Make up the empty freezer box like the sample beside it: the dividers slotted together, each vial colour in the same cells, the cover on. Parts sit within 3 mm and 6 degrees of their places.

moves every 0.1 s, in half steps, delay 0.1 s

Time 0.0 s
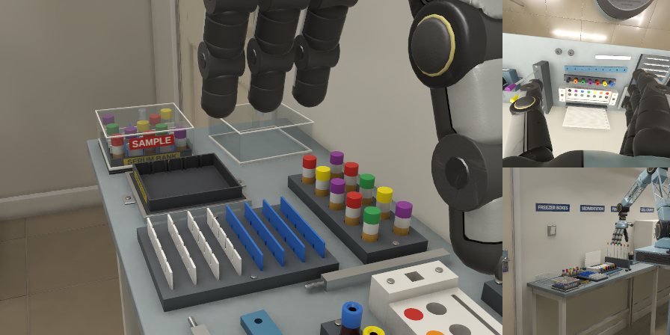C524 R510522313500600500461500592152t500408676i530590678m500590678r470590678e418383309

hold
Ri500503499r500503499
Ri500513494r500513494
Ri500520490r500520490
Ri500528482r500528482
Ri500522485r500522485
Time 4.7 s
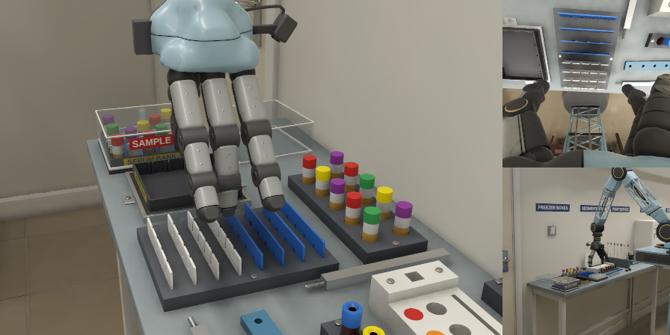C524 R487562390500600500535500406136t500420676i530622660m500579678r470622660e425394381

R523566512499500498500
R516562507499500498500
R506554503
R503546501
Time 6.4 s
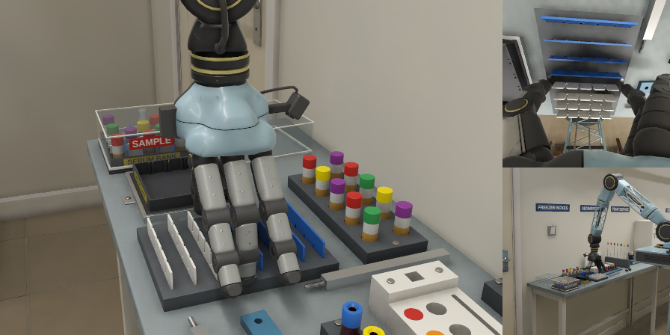C524 R491583392501600499535499406125t500425676i530621661m500573678r470621661e440410387

Rt500501501i500502498m500496501r500502498
Rt500501501i500498501m500494501r500498501
Rt500502501i500495504r500495504
Rt500504500i500495504m500494500r500495504
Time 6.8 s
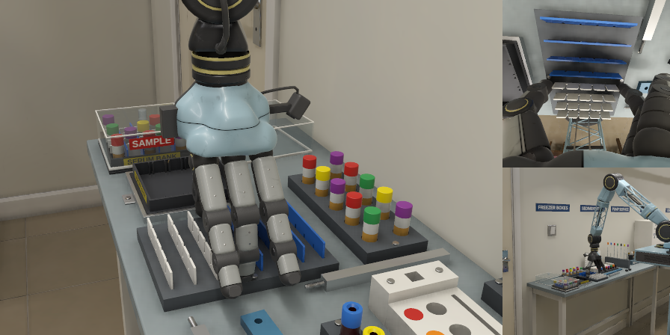C524 R492583392501600499535499406119t500426677i530615665m500569679r470615665e440410387

Rt500505500i500497502m500495500r500497502
R500498500t500505500i500499501m500495500r500499501
R500490500t500505500m500494500
R500478500t500505500i500501499m500493500r500501499
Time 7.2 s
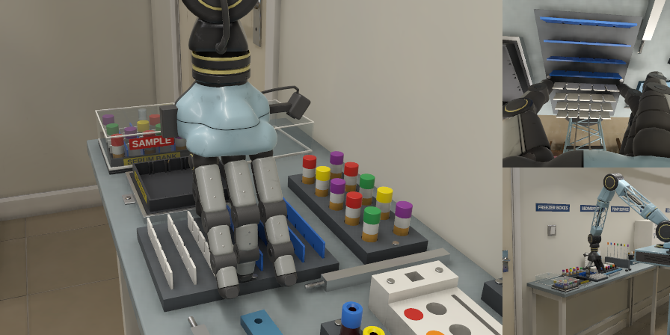C524 R492582392501600499535499406118t500428676i530610669m500569679r470610669e439409387

R498462501m500492501
R499452505
R498456520
R494466538
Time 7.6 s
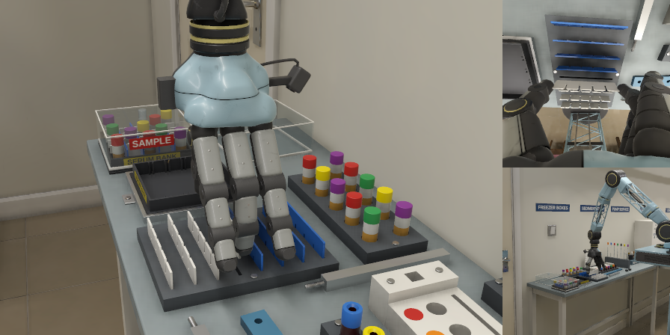C524 R491573394501600499535499406118t500428676i530607671m500569678r470607671e433404387

R492482562
R488494583498500501500
R487502593
R487502598
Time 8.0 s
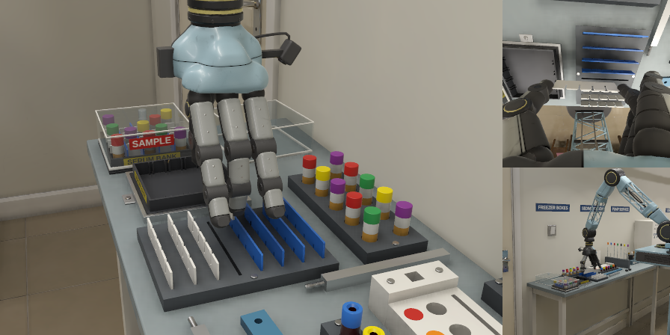C524 R489571411500600498535498406118t500428676i530606671m500569678r470606671e427405397

R486502596
R486502596
R487502586
R490502570e486514529
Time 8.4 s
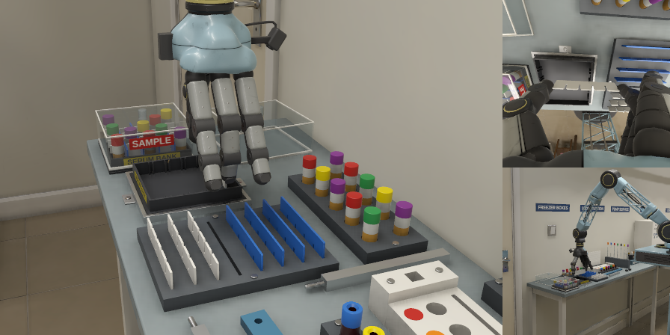C524 R485571431500600498535498406118t500428676i530606671m500569678r470606671e421409409

R494502550
R496500530
R498500513
R499500503
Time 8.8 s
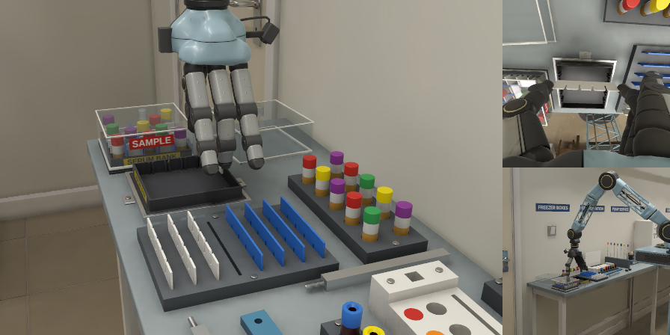C524 R484571439500600498535498406118t500428676i530606671m500569678r470606671e419411412

hold
hold
hold
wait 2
R500508500499500498500
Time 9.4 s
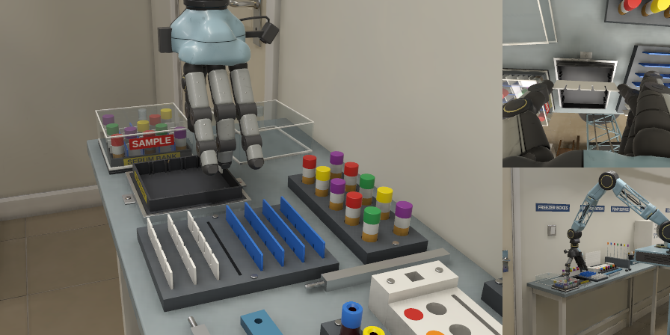C524 R484571439500600498535498406118t500428676i530606671m500569678r470606671e420411411

R501514502496500498500
R501516502494500497500
R501512502492500498500
R500512500495500499500
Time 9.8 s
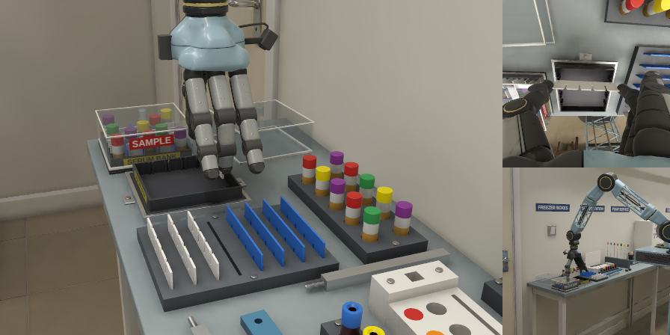C524 R485574439502600494535494407118t500428676i530606671m500569678r470606671e418414416

R498512501
R500510500499500498500
R501508502
R499506505
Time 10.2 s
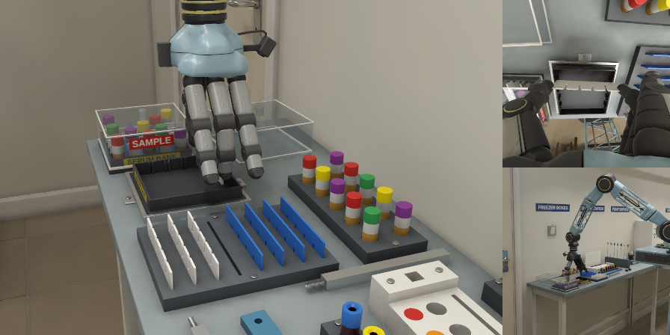C524 R485577440503600493535493407118t500428676i530606671m500569678r470606671e418416418

R499502505501500502500
R498502501504500502500
R499504498508500502500
R501506497508500502500
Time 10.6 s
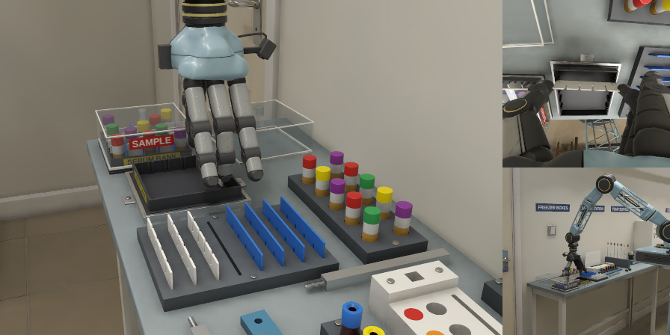C524 R484578440502600495535495407118t500428676i530606671m500569678r470606671e419416417

R501504497506500503500
R501508497
R502510496503500501500
R501510497
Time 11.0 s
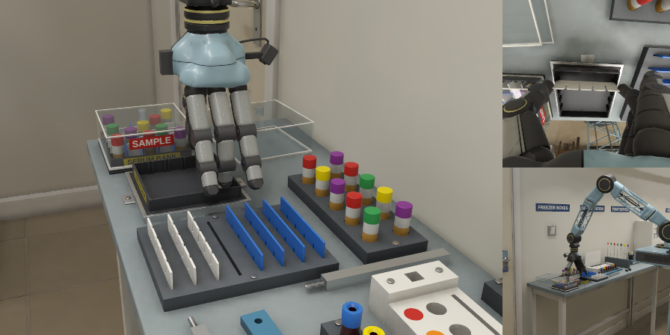C524 R484579440500600499535499406118t500428676i530606671m500569678r470606671e423416414

R499510498
hold
R500504500
hold
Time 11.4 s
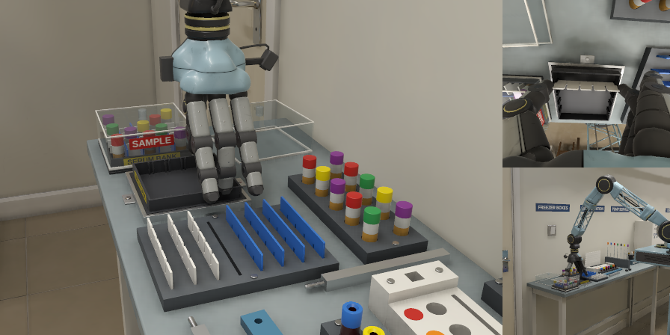C524 R485581440500600499535499406118t500428676i530606671m500569679r470606671e424417414

hold
hold
Rt500502500i500502498m500496500r500502498
Rt500499500i500501500m500500501r500501500
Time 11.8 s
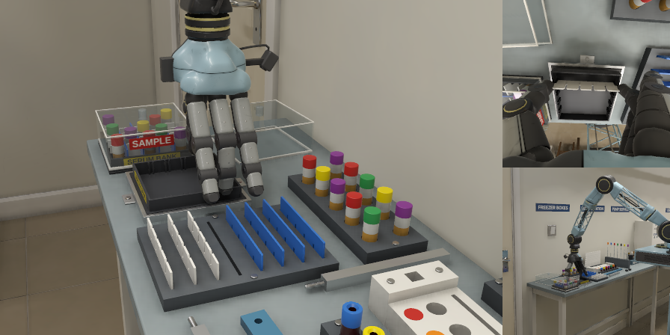C524 R485581439500600499535499406118t500428676i530606672m500569678r470606672e424417414

R500498500m500501500
Rt500499500i500502499m500501500r500502499
Rt500499500m500501500
Rt500498500i500499501m500501500r500499501
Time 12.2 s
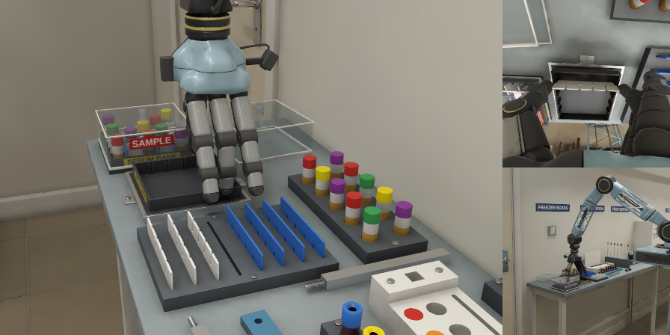C524 R485581439500600499535499406121t500427676i530607671m500571679r470607671e424417414

Rt500495500i500501499m500504500r500501499
Ri500509493r500509493
Ri500508494r500508494
Ri500516488r500516488
